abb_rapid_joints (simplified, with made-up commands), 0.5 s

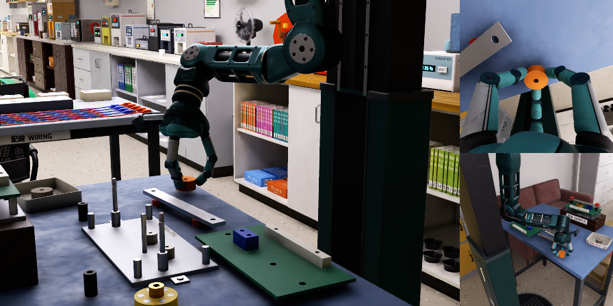R joints 59 -15 105 39 -95 83, 239 -132 870, 0 0 -100, -77 -64 0, 35, tips 0 -26 152, 22 13 152, -23 13 152. Torso joints 843. Base. Camera 681 1061 1202, -40 -89 -21, -91 41 -1
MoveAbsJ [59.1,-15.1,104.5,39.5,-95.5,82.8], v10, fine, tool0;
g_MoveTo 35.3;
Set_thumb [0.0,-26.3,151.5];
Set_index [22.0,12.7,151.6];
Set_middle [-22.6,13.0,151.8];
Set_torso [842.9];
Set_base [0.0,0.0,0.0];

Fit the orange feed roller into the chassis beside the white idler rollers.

MoveAbsJ [32.3,-18.2,116.5,39.2,-89.6,103.9], v300, fine, tool0;
g_MoveTo 19.7;
Set_thumb [0.0,-20.4,149.3];
Set_index [14.0,7.7,148.1];
Set_middle [-13.1,6.5,148.3];
Set_base [0.1,0.0,0.0];
